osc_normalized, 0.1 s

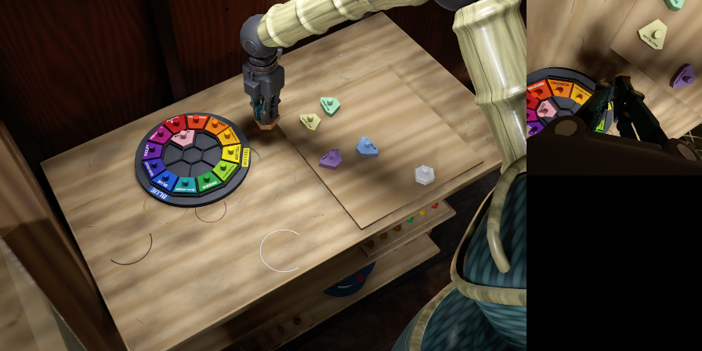R 805 -184 113, -1 -1 -100, -98 -18 1, 9. Base. Camera 37 392 1188, 47 -34 -81, -63 -78 -4

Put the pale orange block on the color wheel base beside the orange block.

[0.082, 0.126, -0.003, 0.000, 0.000, -0.141, 1.00, 0.000, 0.000, 0.000]
